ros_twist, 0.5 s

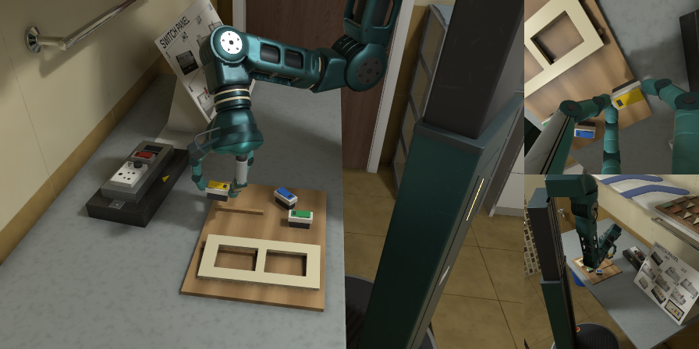R 173 296 86, 4 5 -100, 89 -47 1, 30, tips 0 -9 153, 45 26 153, -8 5 153. Base. Camera -264 747 572, 51 -63 -59, -77 -64 2

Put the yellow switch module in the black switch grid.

twist: {linear: {x: 0.079, y: 0.003, z: 0.025}, angular: {x: 0.39, y: -0.53, z: 0.88}}
gripper: {position: 0.015}
thumb: {thumb_x: 0.000, thumb_y: 0.000, thumb_z: 0.000}
index: {index_x: 0.000, index_y: 0.000, index_z: 0.000}
middle: {middle_x: 0.000, middle_y: 0.000, middle_z: 0.000}
cmd_vel: {linear: {x: 0.000, y: 0.000}, angular: {z: 0.000}}
